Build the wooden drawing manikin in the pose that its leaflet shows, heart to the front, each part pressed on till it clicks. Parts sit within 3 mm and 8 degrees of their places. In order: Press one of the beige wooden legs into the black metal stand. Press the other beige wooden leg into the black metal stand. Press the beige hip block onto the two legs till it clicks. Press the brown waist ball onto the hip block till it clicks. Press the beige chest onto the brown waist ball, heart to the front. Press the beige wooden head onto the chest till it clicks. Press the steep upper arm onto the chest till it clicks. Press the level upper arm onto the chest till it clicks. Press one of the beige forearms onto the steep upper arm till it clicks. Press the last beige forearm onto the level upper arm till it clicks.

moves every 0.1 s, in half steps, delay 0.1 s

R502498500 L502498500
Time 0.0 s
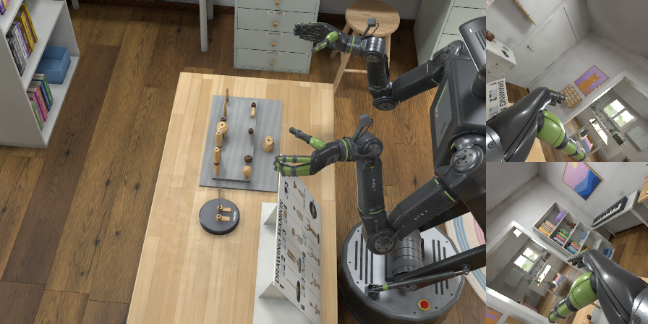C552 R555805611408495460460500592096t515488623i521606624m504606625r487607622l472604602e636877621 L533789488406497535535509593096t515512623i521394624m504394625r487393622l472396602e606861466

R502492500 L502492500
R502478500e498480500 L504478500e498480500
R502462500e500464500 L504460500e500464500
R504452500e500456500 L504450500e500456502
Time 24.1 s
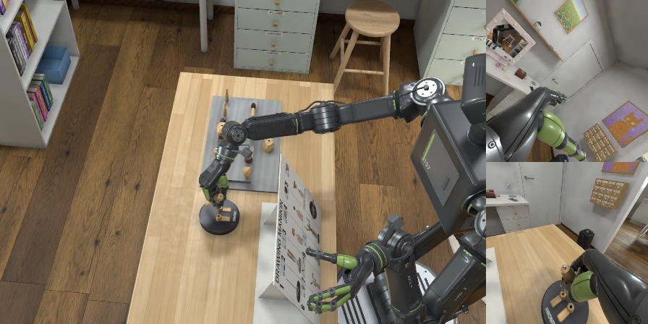C552 R489872496521588457414495449000t515541622i517553623m507546563r490543556l478542551e570835554 L542777390400497502502509600096t515512623i521394624m504394625r487393622l472396602e618849394

Rm500500503
hold
Rm500500503
Rm500500502
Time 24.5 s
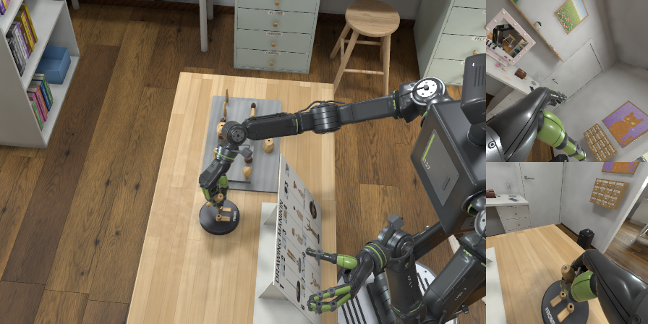C552 R489872496521588457414495448000t515541622i517553623m507545565r490543556l478542551e570835554 L542777390400497502502509600096t515512623i521394624m504394625r487393622l472396602e618849394

Rm500499502
Rm500498501
Rm500498500
Rm500497499
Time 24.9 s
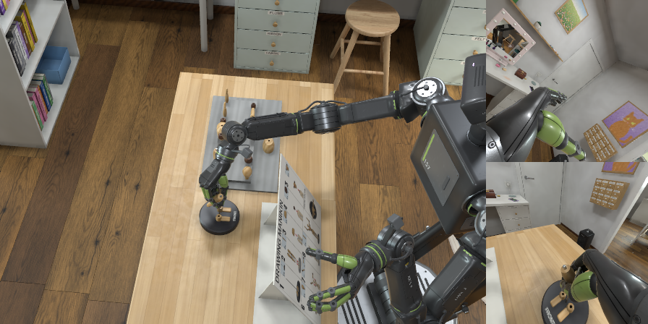C552 R489872496521588457414495449000t515541622i517553623m507544566r490543556l478542551e570835554 L542777390400497502502509600096t515512623i521394624m504394625r487393622l472396602e618849394

hold
hold
Rm500500503
hold
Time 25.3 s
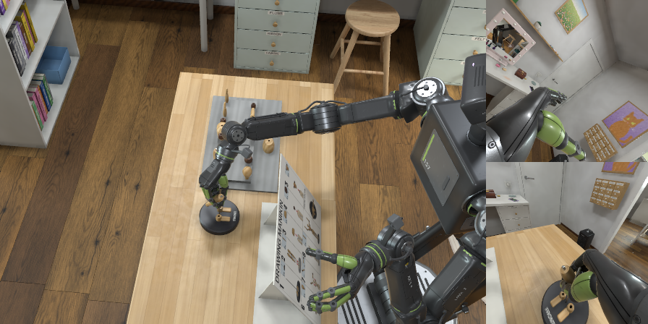C552 R489872496521588457414495448000t515541622i517553623m507542565r490543556l478542551e570835554 L542777390400497502502509600096t515512623i521394624m504394625r487393622l472396602e618849394

Rm501500503
Rm501500504
hold
hold
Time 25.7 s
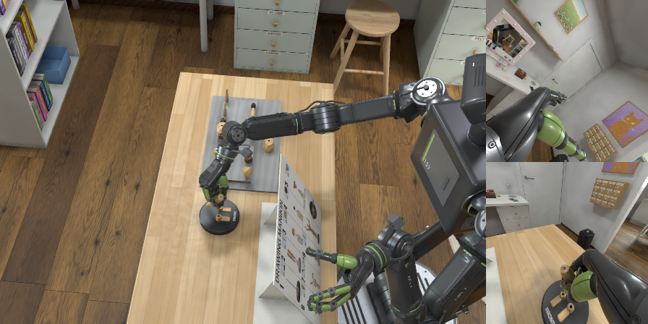C552 R489872496521588457414495448000t515541622i517553624m508541568r490543556l478542551e570835554 L542777390400497502502509600096t515512623i521394624m504394625r487393622l472396602e618849394

Rm499500504
hold
hold
R503482501m499501504
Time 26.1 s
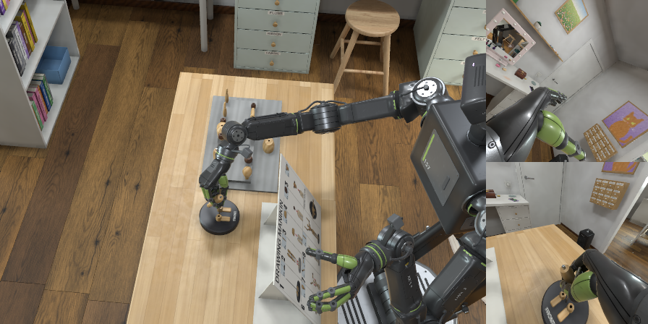C552 R489872496521588457414495449000t515541622i517554624m507541570r490543556l478542551e570835554 L542777390400497502502509600096t515512623i521394624m504394625r487393622l472396602e618849394

R503468501
R503458501e490478509
R503456501e492478507
R503454501
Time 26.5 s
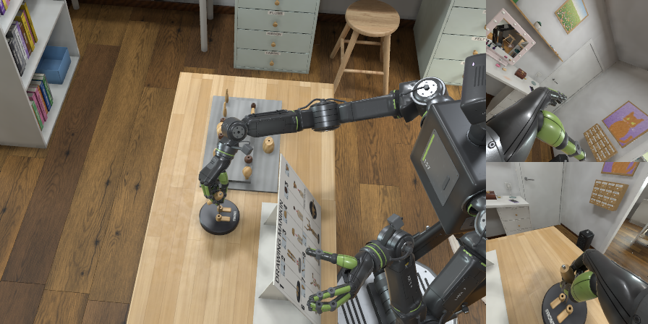C552 R489867496521588457414495448000t516541622i517554624m506541571r490543556l478542551e570833556 L542777390400497502502509600096t515512623i521394624m504394625r487393622l472396602e618849394

R504456501
R503454501500498500500
R503454501
R504456499
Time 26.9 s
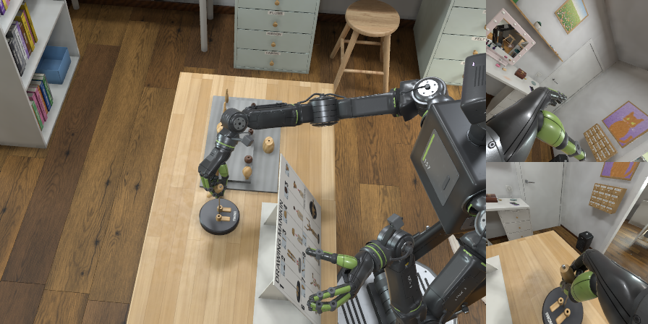C552 R489857497521588457415495448000t516541622i517554624m506541571r490543556l478542551e568830557 L542777390400497502502509600096t515512623i521394624m504394625r487393622l472396602e618849394

R504456501
R503458501
R503462501
R502476499
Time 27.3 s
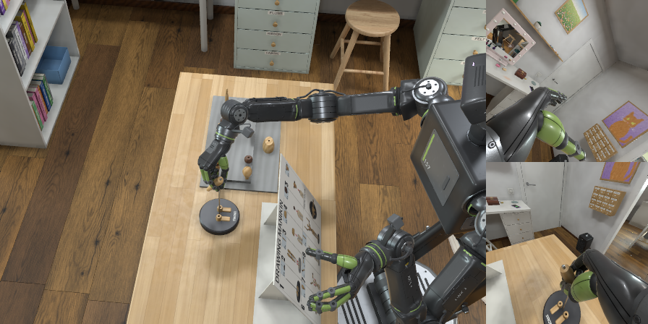C552 R489848497521588457415495448000t516541622i517554624m506541571r490543556l478542551e567826557 L542777390400497502502509600096t515512623i521394624m504394625r487393622l472396602e618849394

hold
hold
R504498501
hold
R505494503
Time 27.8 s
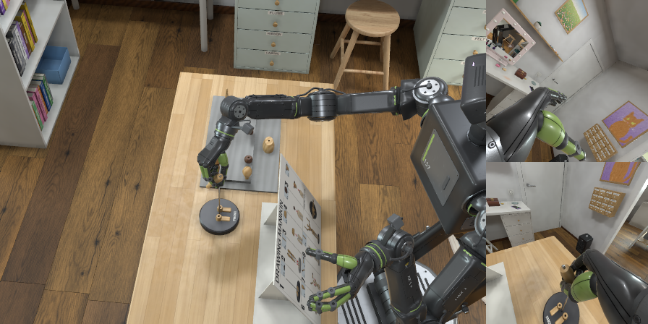C552 R489845496521588457415495448000t516541622i517554624m506541571r490543556l478542551e566825557 L542777390400497502502509600096t515512623i521394624m504394625r487393622l472396602e618849394

R506480506
R511470515498502501500
R523482539494508500500
R535508560489516497500
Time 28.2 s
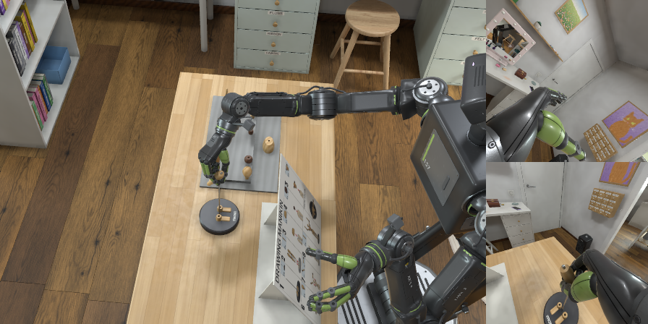C552 R490842498521588457415495448000t516541622i517554624m506541571r490543556l478542551e567824559 L541777390400497502502509600096t515512623i521394624m504394625r487393622l472396602e618849394

R543520572486520496500
R543520572484522497500e555546581
R537520570484524495500
R530520568484524495500
